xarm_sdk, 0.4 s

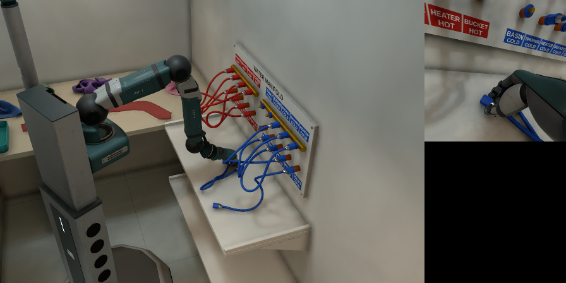R 556 -229 800, 46 17 -87, 53 -84 12, 17, tips 14 29 126, 23 63 128, 3 58 126. Base. Camera -602 -1246 2046, 58 56 -59, 70 -72 0
arm.set_servo_cartesian([556.5, -229.2, 800.1, 172.2, -28.4, 36.3])
arm.set_gripper_position(148)
arm.move_thumb(14.2, 29.1, 126.5)
arm.move_index(22.8, 63.4, 127.9)
arm.move_middle(3.0, 58.1, 126.2)
base.move(0.0, 0.0, 0.0)

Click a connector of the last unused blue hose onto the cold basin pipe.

arm.set_servo_cartesian([527.3, -238.0, 828.5, 172.3, -28.2, 33.7])
arm.set_gripper_position(328)
arm.move_thumb(14.2, 16.4, 124.4)
arm.move_index(21.7, 77.7, 125.1)
arm.move_middle(2.3, 74.3, 125.0)
